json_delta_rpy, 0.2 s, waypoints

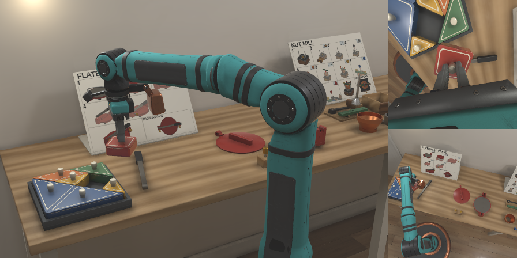R 233 512 1015, 1 0 -100, 83 56 1, 17. Base. Camera -957 -107 1593, 88 29 -39, 30 -95 -2

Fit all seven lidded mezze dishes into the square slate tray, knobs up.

{"arm": {"position": {"x": -61.6, "y": 30.1, "z": -7.3}, "rotation": {"roll": 0.1, "pitch": 0.5, "yaw": -4.5}, "grip": 0.00}}
